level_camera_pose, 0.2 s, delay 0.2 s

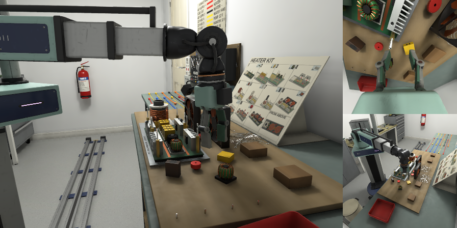R 100 200 543, 5 100 -3, 78 -2 63, 47. Base. Camera 276, -1 24 97, 100 3 0
R525550386505600497578498563047 B500500500

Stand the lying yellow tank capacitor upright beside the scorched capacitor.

R532552389506600496559500581047
